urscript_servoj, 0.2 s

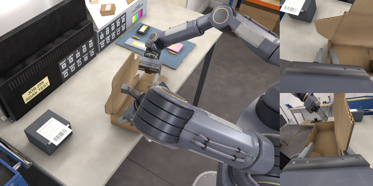R joints 15 80 17 50 29 78 59, 579 -28 61, -24 91 -33, 97 24 -3, 89. L joints 21 48 34 116 64 -49 105, 533 174 80, 58 10 -81, 18 -98 0, 24. Torso joints 581. Base. Camera 167 661 875, 35 -58 -74, -84 -55 3
servoj([0.2598, 1.3909, 0.2981, 0.8699, 0.5058, 1.3675, 1.0336]) # right
rq_move(48) # right
servoj([0.3592, 0.8348, 0.5990, 2.0185, 1.1211, -0.8559, 1.8409]) # left
rq_move(200) # left
set_torso([0.581])
set_base([0.000, 0.000, 0.0000])

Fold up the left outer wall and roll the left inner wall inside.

servoj([0.2652, 1.4017, 0.2983, 0.8694, 0.4988, 1.3453, 1.0024]) # right
rq_move(51) # right
servoj([0.3596, 0.8608, 0.5884, 2.0114, 1.0923, -0.8592, 1.8586]) # left
set_base([0.000, 0.000, -0.0001])
